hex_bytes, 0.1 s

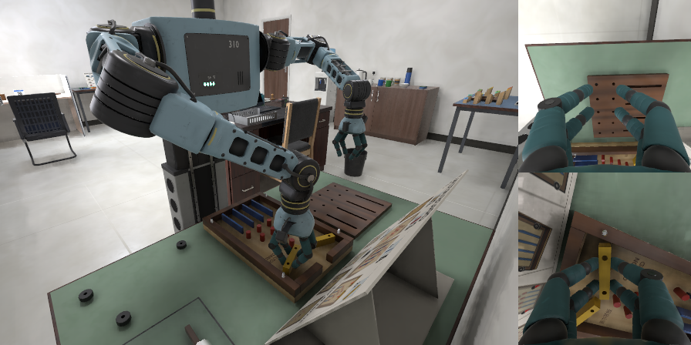R 68 425 463, -1 100 1, -91 -1 42, 9, tips 19 -13 130, 19 13 131, -19 12 131, -19 -13 131. L 320 327 880, 0 100 0, 65 0 -76, 30, tips 18 23 131, 19 -23 131, -19 -23 131, -19 23 131. Base. Camera 1256, -1 41 91, 100 2 0

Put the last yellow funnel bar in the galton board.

7FD7FE820800800800FFF800800800800800800800800800800800800800800800800800800BA9800800800800800800800800800800800800800800800
